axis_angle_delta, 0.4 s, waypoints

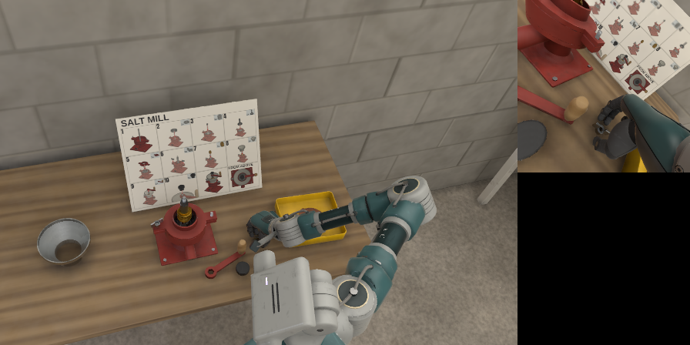R 442 -284 775, 1 0 -100, 99 -10 1, 29, tips 15 24 124, 24 68 125, 6 68 125, -10 40 67, -22 39 60. Base. Camera -87 302 2153, 42 -43 -80, -61 -78 10

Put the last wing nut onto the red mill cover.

position: 0.0 0.0 -0.1; rotation: 0.17 0.16 -0.97 0.1; gripper: 1.9; thumb: 0.0 0.5 0.0; index: 0.0 -0.4 0.0; middle: 0.0 -0.5 0.0; ring: 0.0 0.0 0.0; little: 0.0 0.0 0.0
base: 0.0 0.0 0.0
